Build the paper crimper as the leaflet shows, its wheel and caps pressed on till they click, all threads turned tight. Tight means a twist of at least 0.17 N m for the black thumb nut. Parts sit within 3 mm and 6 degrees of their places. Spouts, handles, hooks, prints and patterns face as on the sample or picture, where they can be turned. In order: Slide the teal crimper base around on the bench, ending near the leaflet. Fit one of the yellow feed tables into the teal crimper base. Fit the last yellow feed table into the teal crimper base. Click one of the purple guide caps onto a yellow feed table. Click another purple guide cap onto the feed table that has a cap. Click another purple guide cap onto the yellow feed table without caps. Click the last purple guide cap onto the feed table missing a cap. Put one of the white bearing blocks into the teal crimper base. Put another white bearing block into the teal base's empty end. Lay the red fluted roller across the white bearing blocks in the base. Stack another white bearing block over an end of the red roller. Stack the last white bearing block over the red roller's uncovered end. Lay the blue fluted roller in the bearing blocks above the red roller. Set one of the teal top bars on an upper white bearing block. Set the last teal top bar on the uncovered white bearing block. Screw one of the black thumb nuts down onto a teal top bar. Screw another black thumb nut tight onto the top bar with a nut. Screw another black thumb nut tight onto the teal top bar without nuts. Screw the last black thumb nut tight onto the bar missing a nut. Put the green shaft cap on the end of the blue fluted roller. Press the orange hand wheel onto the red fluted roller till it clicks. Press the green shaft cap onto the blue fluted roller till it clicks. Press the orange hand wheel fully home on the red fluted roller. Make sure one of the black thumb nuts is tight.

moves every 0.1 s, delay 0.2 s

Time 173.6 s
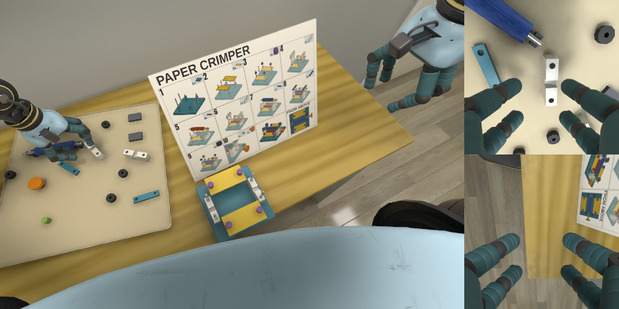C563 R566574320500600500455500589039t519472631i519528631m481528631r481472632e621545273 L393631325509599510561487578036t518526632i519473631m481473631r481526631e375551248 E487563

L448507540503451501500e519506537
L453506537502455501500e522509537
L460505531502460502500e523510535
L473504522502473502500
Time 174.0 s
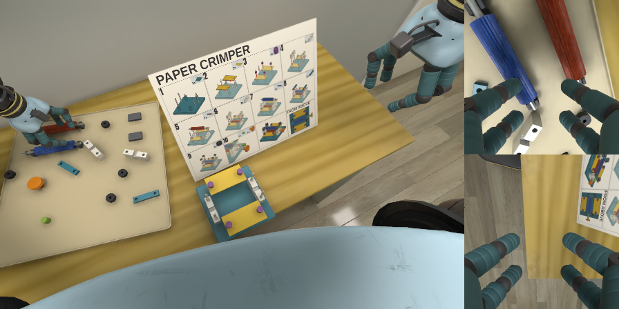C563 R566574320500600500455500589039t519472631i519528631m481528631r481472632e621545273 L376634337503599515513485598036t518526632i519473631m481473631r481526631e379553257 E487563

L484502513
L494500506501494501500
hold
hold
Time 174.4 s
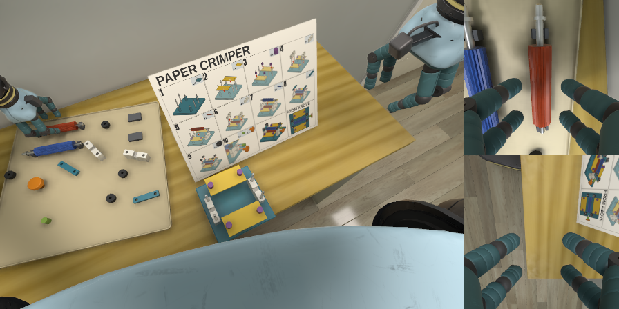C563 R566574320500600500455500589039t519472631i519528631m481528631r481472632e621545273 L365636345497599516479484596036t518526632i519473631m481473631r481527631e384556266 E487563

hold
hold
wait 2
L501499499
hold
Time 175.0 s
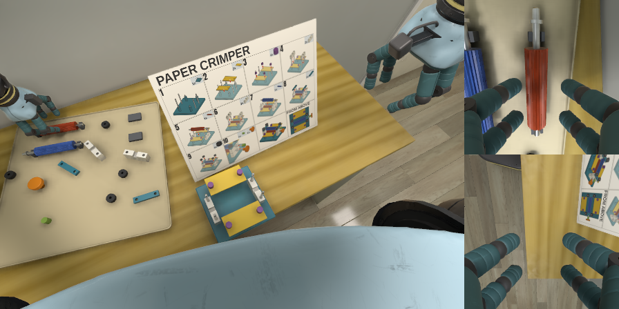C563 R566574320500600500455500589039t519472631i519528631m481528631r481472632e621545273 L364636346496599516477483596036t518526632i519473631m481473631r481527631e385556267 E487563

hold
L503506499
L504512498
L503517498
L502517498
L501513499
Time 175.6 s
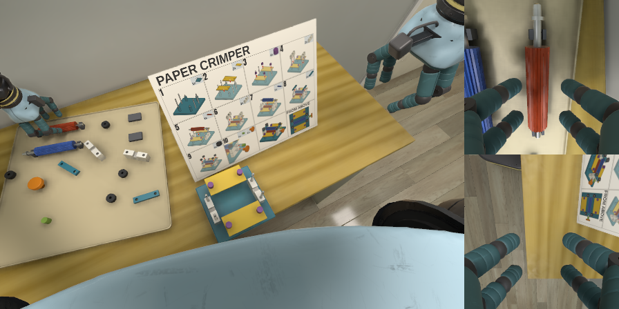C563 R566574320500600500455500589039t519472631i519528631m481528631r481472632e621545273 L365638346496599516477483596036t518526632i519473631m481473631r481527631e385557267 E487563

L501509499t501494500i500505500m500505500r500494500
L500505499
Lt500494500i500505500r500494500
Lt500494500i500505500m500505500r500494500
